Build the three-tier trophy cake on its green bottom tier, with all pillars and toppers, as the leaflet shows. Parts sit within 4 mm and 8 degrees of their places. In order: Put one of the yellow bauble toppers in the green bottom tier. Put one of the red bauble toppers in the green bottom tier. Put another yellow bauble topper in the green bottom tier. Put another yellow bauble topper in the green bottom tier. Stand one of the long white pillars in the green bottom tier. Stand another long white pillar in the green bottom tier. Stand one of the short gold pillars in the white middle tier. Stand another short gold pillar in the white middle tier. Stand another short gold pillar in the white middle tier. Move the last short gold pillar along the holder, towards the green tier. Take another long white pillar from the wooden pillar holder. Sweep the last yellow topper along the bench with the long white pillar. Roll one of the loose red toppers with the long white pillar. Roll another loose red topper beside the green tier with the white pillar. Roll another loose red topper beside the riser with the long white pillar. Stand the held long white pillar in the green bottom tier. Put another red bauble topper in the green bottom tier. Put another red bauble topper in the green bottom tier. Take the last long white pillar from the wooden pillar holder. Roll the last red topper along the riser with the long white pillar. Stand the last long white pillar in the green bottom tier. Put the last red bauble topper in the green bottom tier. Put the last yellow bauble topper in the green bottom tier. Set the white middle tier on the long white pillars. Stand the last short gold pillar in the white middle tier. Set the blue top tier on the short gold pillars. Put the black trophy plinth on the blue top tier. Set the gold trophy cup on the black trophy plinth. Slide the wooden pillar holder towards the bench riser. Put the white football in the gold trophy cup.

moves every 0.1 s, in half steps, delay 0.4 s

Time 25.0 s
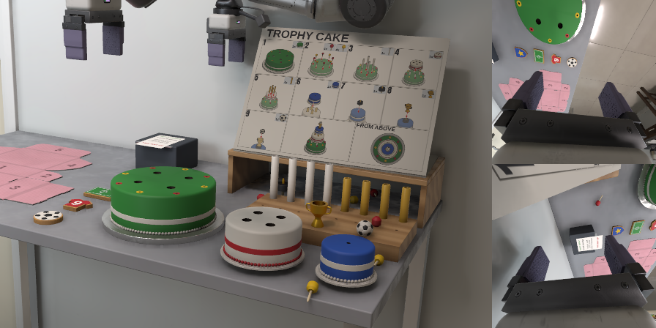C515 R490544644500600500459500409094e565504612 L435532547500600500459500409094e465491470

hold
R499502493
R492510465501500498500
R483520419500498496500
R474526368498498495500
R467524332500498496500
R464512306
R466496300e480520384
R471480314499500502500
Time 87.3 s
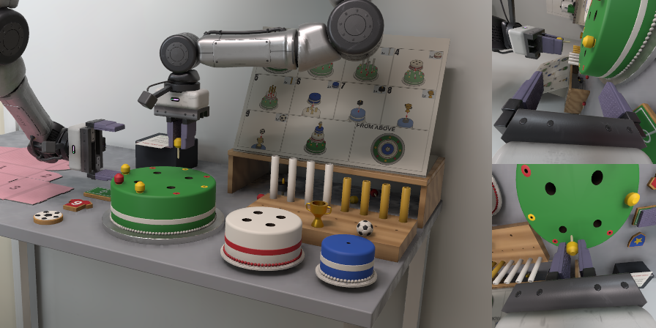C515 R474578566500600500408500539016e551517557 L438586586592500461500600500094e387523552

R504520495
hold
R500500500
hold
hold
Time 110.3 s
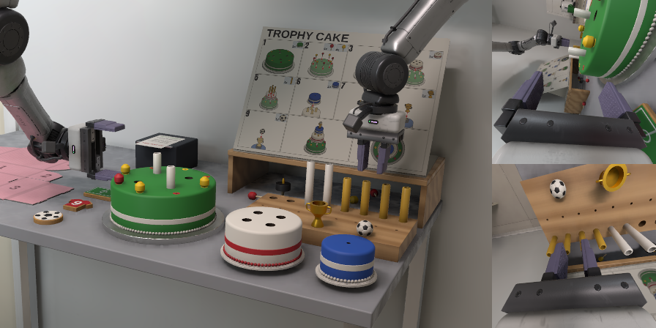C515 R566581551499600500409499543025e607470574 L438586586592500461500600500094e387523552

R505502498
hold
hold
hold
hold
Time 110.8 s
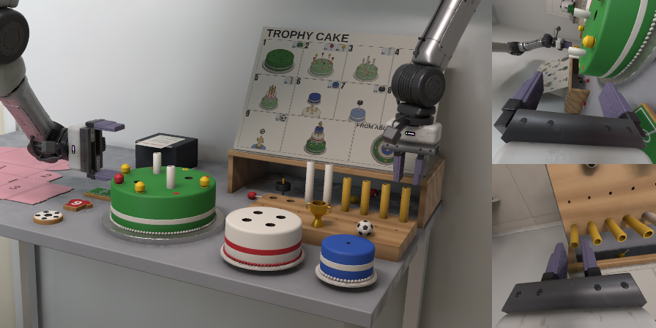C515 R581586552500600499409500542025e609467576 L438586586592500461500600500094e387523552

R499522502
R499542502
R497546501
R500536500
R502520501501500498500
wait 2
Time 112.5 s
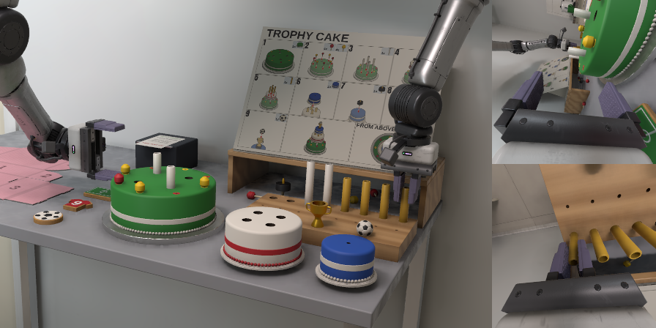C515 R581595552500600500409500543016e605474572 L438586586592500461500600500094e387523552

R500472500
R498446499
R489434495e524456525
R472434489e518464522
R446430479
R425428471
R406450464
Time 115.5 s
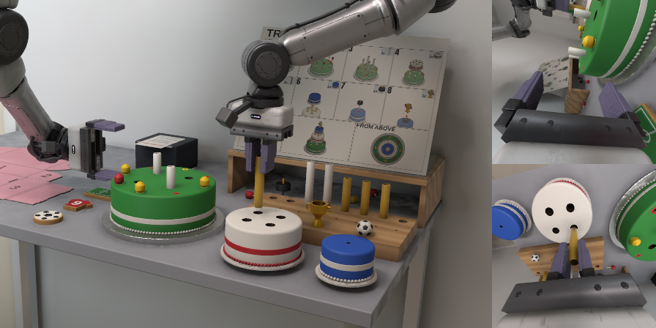C515 R510575525500600500410500543015e580491541 L438586586592500461500600500094e387523552

hold
hold
hold
R500518500
R500538500
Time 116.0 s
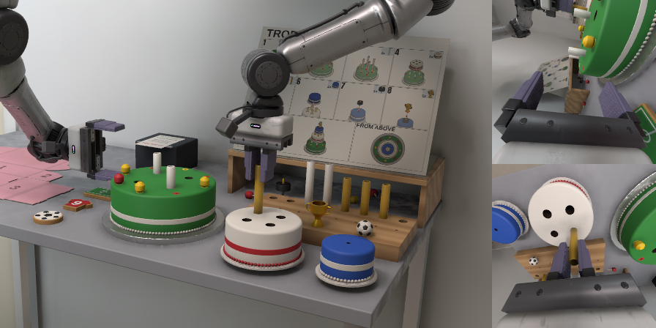C515 R510579525500600500410499543015e579493541 L438586586592500461500600500094e387523552

R500550500
R500550500e480522510
R500540500
R500528500500500500510
R501514498
hold
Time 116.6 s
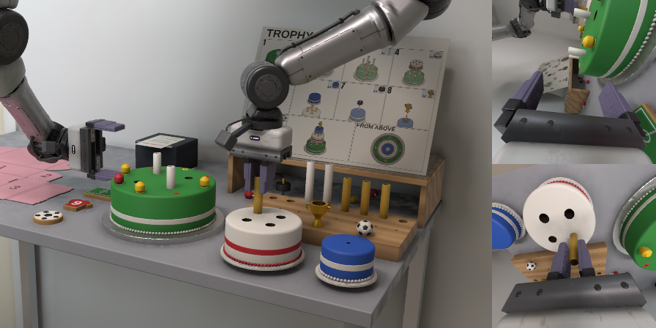C515 R510586525500600501409499543015e576495541 L438586586592500461500600500094e387523552

hold
hold
hold
hold
hold
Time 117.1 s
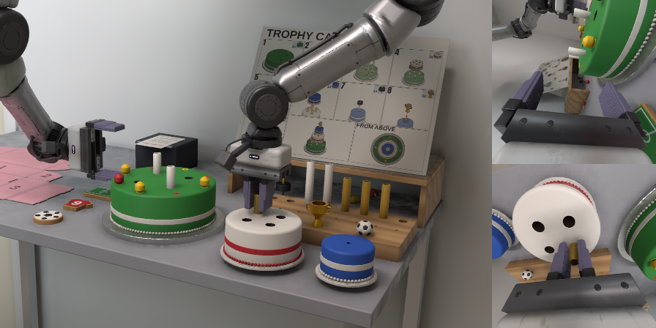C515 R510592525500600501410499543018e573498542 L438586586592500461500600500094e387523552

hold
hold
hold
hold
R500478500
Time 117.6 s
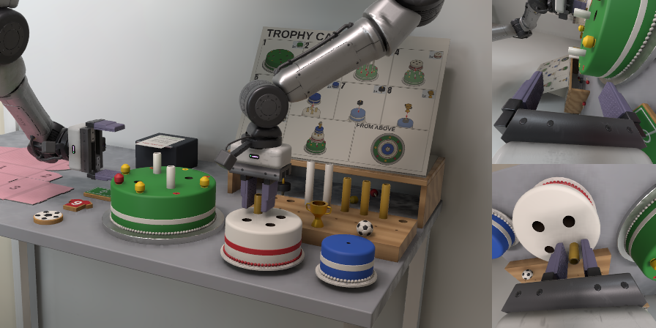C515 R510592525500600501410499543025e573498542 L438586586592500461500600500094e387523552

R504456502
R518458509
R535474519
R562488532e553478538
R585496540e563472554
R600502550500500500500
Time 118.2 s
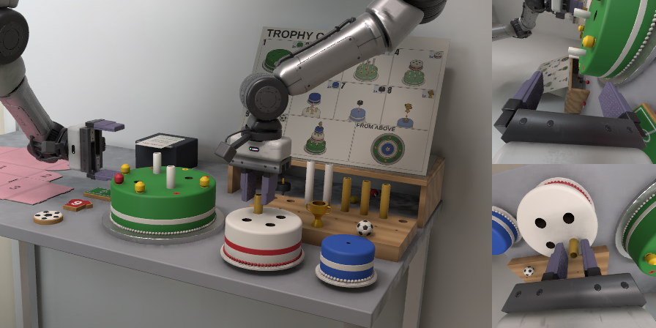C515 R510588525500600500410499543025e576496541 L438586586592500461500600500094e387523552

R606502552
R609500554
R609500554e558452569
R609502554
R607502555
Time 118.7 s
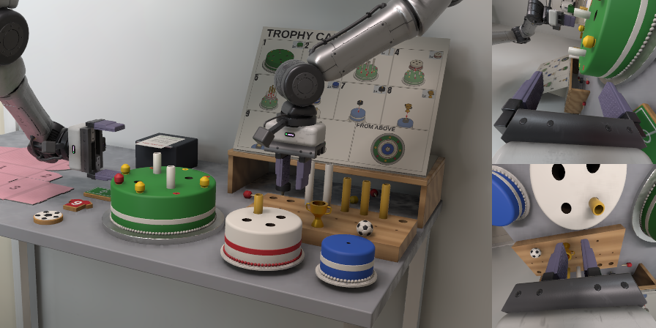C515 R527584534500600500410500543025e590488552 L438586586592500461500600500094e387523552

R600504550
R590508543
R567508532
R542506520
R520504509
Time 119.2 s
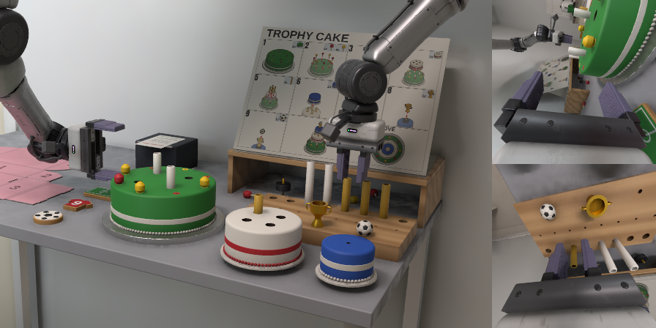C515 R556584548499600500410499543025e604475569 L438586586592500461500600500094e387523552

hold
hold
hold
R500522500e491518500
R502542501
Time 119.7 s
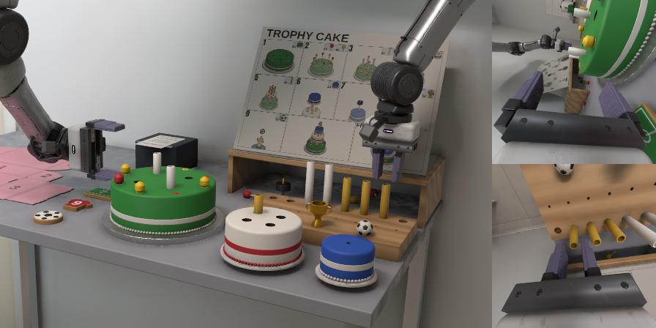C515 R572586556499600500410499543025e608469576 L438586586592500461500600500094e387523552

R499546502
R501536498498500499500
R502520501
hold
hold
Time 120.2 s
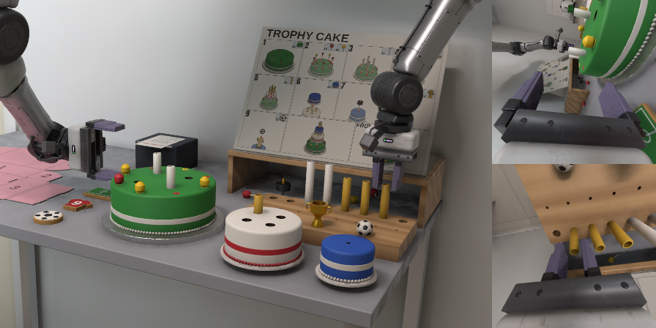C515 R572592556499600500410499543025e606472575 L438586586592500461500600500094e387523552

R501500498500500500495
hold
R500500500
hold
hold
R500500500500500500495
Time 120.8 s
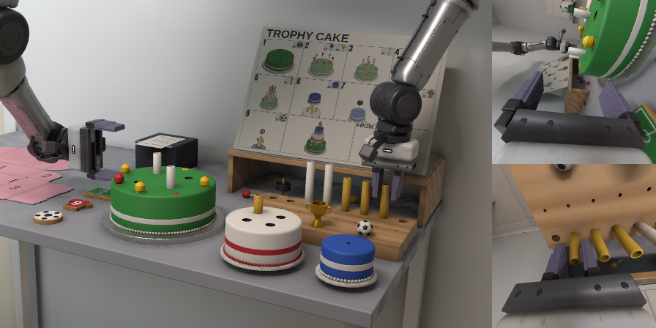C515 R572595556500600500410500543025e604476574 L438586586592500461500600500094e387523552

hold
R500500500500500500495
hold
R500500500500500500495
hold
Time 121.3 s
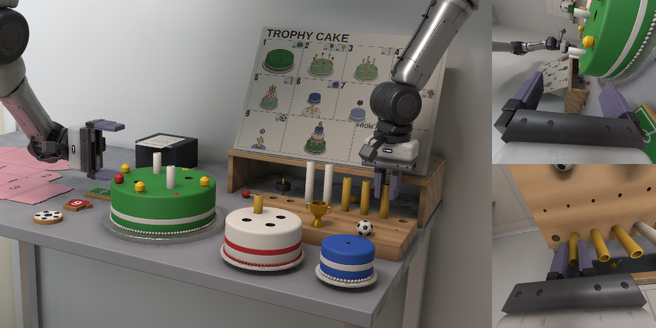C515 R572595556500600500410500543016e604476574 L438586586592500461500600500094e387523552

hold
R500500500501500498504
hold
R500484500500500500500
R502458501
R495434496
R482422487
R461414475e520458514
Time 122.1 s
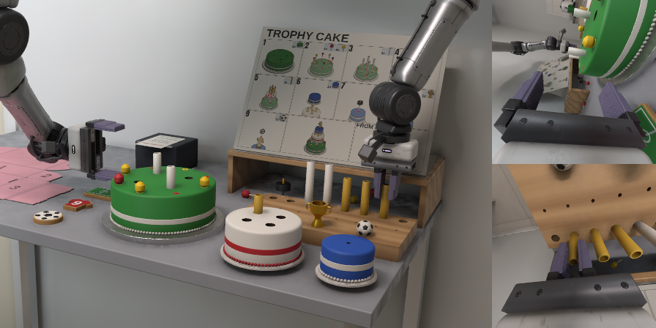C515 R572595556500600500410500543015e604476573 L438586586592500461500600500094e387523552

R441406465e514466507
R422418454
R404446441e486524460
R390472433e467554438
R385490435e456562420
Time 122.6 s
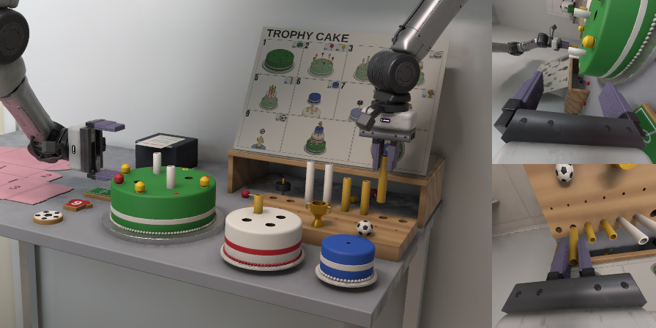C515 R568578553500600500410500543015e610466577 L438586586592500461500600500094e387523552

R386498433e444562407
R385500430e434560405
R387504431e426556408
R388508434e418552412
R397518438e416546425
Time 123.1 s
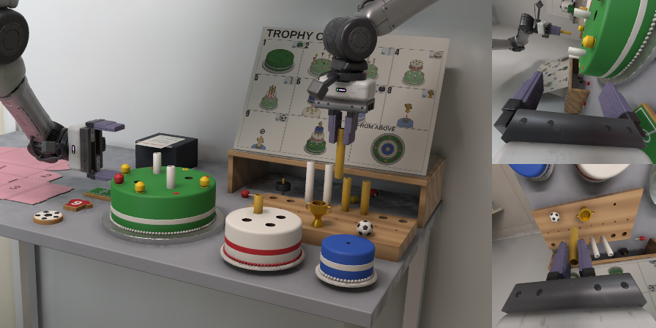C515 R543565538500600500410500543015e605472565 L438586586592500461500600500094e387523552

R410530446e417544441
R437540464
R467542480
R488530492
R498514499
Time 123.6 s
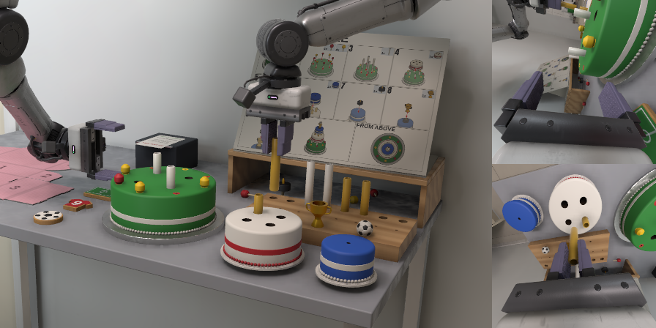C515 R514567520500600500410500543015e585487541 L438586586592500461500600500094e387523552

hold
hold
hold
hold
hold
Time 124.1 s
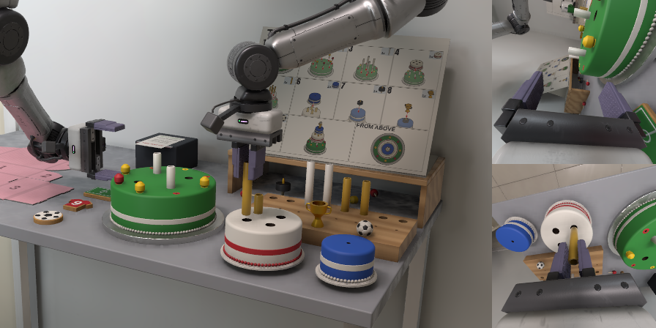C515 R504576515500600500410500543015e574493536 L438586586592500461500600500094e387523552

hold
R500508500
R502516501
R500518500
R500514500
R500508500
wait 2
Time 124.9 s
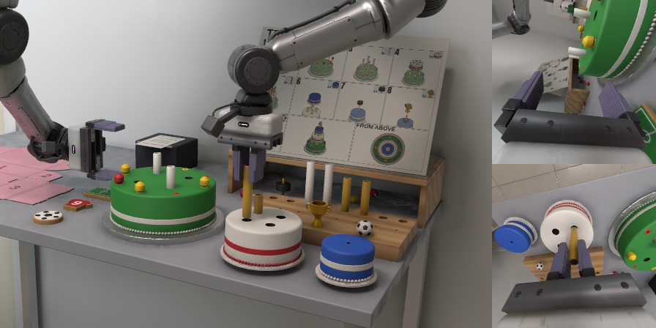C515 R505577515500600500410500543015e574493536 L438586586592500461500600500094e387523552

hold
hold
R500518500
R500538500
R500550500e480522510
R500550500e479524512
